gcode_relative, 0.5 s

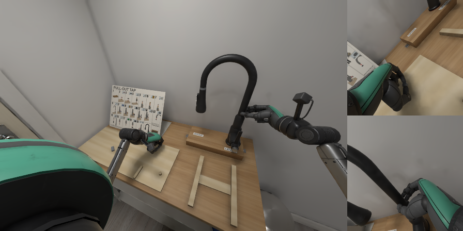R 630 17 1033, 15 90 -40, 99 -16 1, 19, tips 20 29 124, 22 64 125, 6 62 124, -10 41 61, -22 40 56. L 397 364 818, 0 0 -100, -100 10 0, 3, tips 18 -34 106, 18 -59 108, 6 -45 63, -10 -43 56, -22 -42 51. Base. Head 32 31. Camera 118 47 1339, 67 46 -59, 53 -84 -5

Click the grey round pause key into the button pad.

T1 G91 G1 X0.0 Y0.0 Z0.0 A0.0 B0.0 C0.0 S4.4
T2 G91 G1 X20.7 Y-13.6 Z29.4 A-2.1 B-17.7 C-5.2 S0.0
T2 M100 (thumb) 0.9 -5.9 -2.4
T2 M100 (index) 1.8 4.8 -2.5
